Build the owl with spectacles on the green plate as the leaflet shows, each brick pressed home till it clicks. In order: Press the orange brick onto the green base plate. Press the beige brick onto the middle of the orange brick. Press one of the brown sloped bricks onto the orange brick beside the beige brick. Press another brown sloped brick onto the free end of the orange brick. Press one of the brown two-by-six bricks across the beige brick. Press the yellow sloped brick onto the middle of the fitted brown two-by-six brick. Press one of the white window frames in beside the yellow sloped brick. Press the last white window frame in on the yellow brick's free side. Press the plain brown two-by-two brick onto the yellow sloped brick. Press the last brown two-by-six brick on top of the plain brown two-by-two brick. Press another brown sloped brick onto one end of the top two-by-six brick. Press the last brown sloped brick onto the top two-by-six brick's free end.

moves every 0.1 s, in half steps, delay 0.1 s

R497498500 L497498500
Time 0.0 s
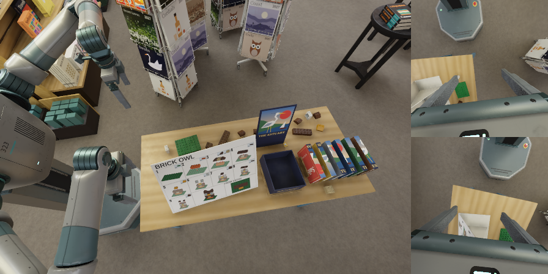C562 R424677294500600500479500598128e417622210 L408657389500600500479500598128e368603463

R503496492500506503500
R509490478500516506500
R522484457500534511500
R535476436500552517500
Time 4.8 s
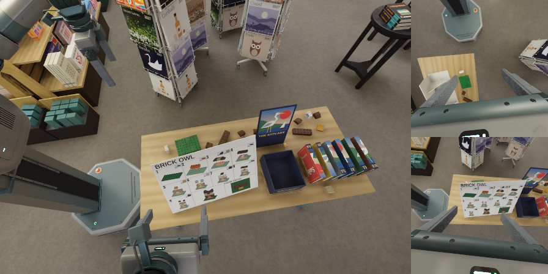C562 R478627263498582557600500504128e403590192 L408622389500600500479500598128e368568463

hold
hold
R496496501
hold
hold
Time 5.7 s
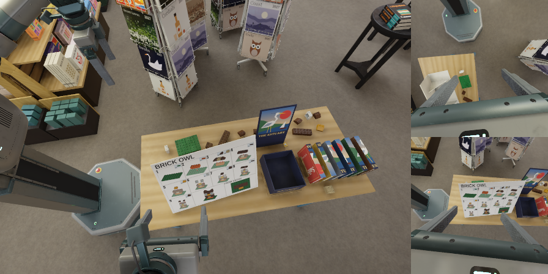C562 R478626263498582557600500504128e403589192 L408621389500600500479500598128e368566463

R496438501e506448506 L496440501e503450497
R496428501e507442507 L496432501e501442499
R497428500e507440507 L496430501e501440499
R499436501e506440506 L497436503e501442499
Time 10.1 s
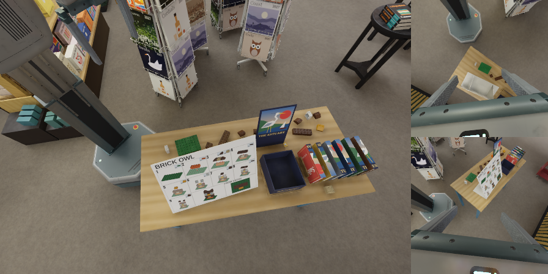C562 R375592239545582536562500422128e273555257 L435587370500600500567500575128e472533445

B501567413
B500566415
B500565416
B500563418
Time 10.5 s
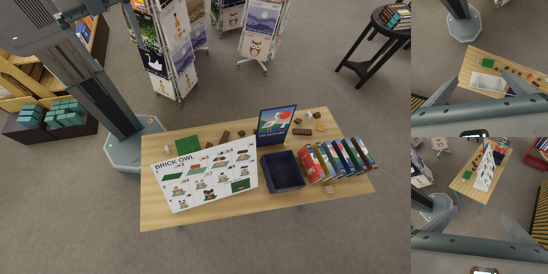C562 R344592251553582522538500407128e254555293 L439587360500600500585500553128e493533425

B501561421
B501559424
B500557427
B499554430
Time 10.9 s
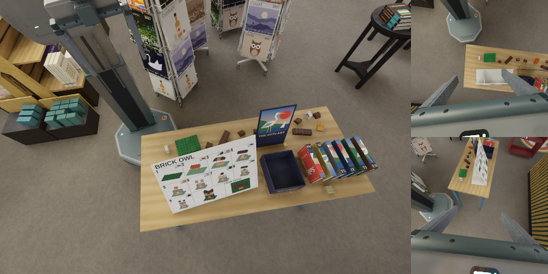C562 R326592264556582511519500402128e244555328 L440587352500600500594500535128e507533403

B499550435
B500547439
B500543444
B499540449
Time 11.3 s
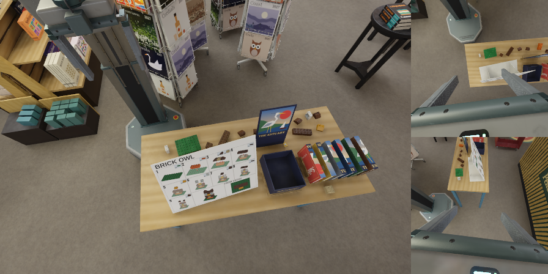C562 R311591280557582500500500400128e243555358 L439587346500600500598500517128e515533383

B499535454
B499531459
B499527465
B499522472
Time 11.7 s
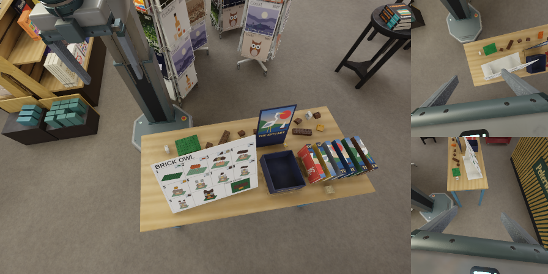C562 R303592292557582493488500401128e244555378 L438587341500600500600500505128e517533369

B499517478
B499512484
B499508490
hold
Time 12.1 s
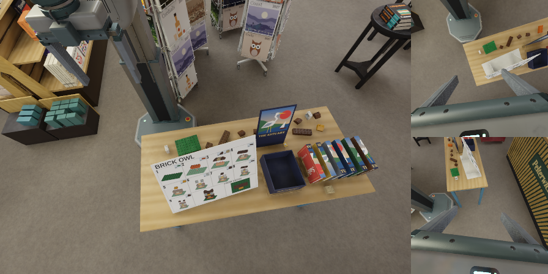C562 R300592297556582490483500401128e246555386 L438587339500600500600500500128e518533363

B500505498
B499512497
B498521495
B497529493
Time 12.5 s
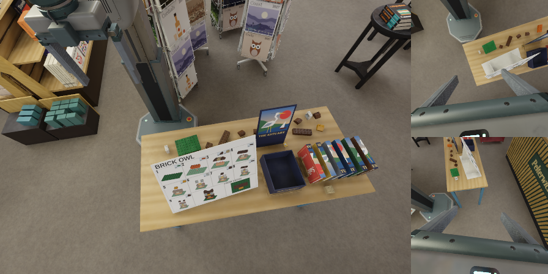C562 R301592298557582490482500402128e250555388 L439587339501600500600499499128e522533362

B497537491
B496545489
B496551487
B495557485
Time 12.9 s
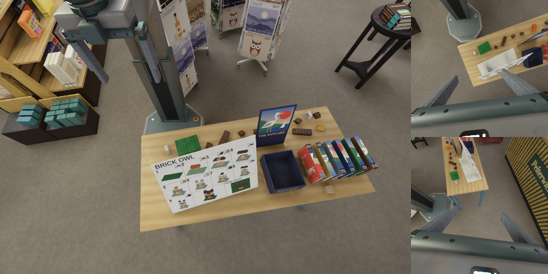C562 R318592304556582488479500402128e266555393 L458587339500600500600500495128e537533360

B495561484
B495565483
B495568483
B494571482
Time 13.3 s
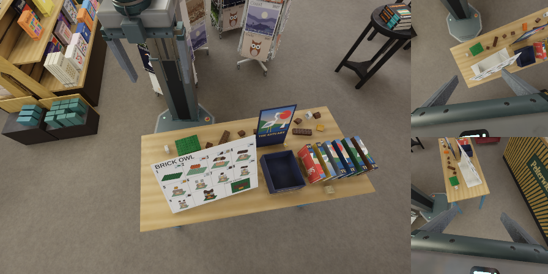C562 R335592309555582485474500403128e290555402 L476587339500600500600500491128e559533355

B494572482
B494573481
B494572482
B494570482
